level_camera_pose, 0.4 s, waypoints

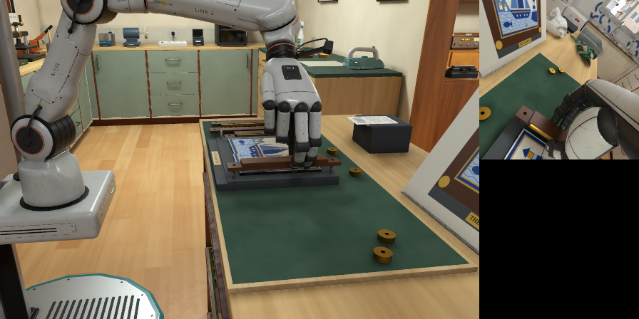R 119 273 744, -1 100 0, 14 0 -99, 26, tips 21 44 176, 33 91 178, 9 92 177, -15 61 79, -31 60 72. Base. Camera 346, 0 36 93, 100 -1 0
R530568436499600500514500401026t500500500i500500500m500500500r500500500l500500500 B500500500

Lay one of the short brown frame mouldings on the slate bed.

R530569436499600500514500401012t502526492i498486496m499487495r500501500l501500500
